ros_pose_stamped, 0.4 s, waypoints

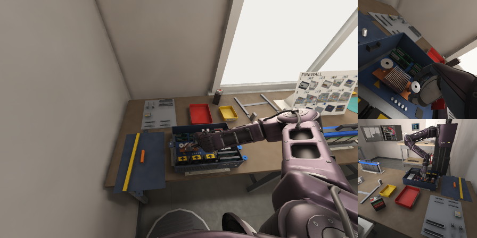R 445 -187 59, -1 0 -100, 99 -13 -1, 27, tips 12 19 104, 21 59 105, 4 59 105, -8 34 49, -19 34 43. Base. Head -12 48. Camera 127 -20 649, 66 -14 -74, -21 -98 0
pose: {position: {x: 0.4446, y: -0.1868, z: 0.0586}, orientation: {x: -0.752, y: -0.659, z: 0.002, w: 0.003}}
gripper: {position: 0.0271}
thumb: {thumb_x: 0.0122, thumb_y: 0.0193, thumb_z: 0.1045}
index: {index_x: 0.0209, index_y: 0.0590, index_z: 0.1050}
middle: {middle_x: 0.0043, middle_y: 0.0591, middle_z: 0.1050}
ring: {ring_x: -0.0080, ring_y: 0.0343, ring_z: 0.0488}
little: {little_x: -0.0186, little_y: 0.0342, little_z: 0.0431}
base: {forward: 0.0000, left: 0.0000, turn_left: 0.000}
head: {pan: -0.211, tilt: 0.837}

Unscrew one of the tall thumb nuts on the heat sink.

pose: {position: {x: 0.4455, y: -0.1847, z: 0.0586}, orientation: {x: -0.946, y: -0.325, z: 0.000, w: 0.002}}
gripper: {position: 0.0282}
thumb: {thumb_x: 0.0124, thumb_y: 0.0191, thumb_z: 0.1045}
index: {index_x: 0.0199, index_y: 0.0599, index_z: 0.1050}
middle: {middle_x: 0.0056, middle_y: 0.0601, middle_z: 0.1050}
ring: {ring_x: -0.0080, ring_y: 0.0340, ring_z: 0.0543}
little: {little_x: -0.0179, little_y: 0.0323, little_z: 0.0481}
base: {forward: 0.0002, left: -0.0002, turn_left: 0.000}
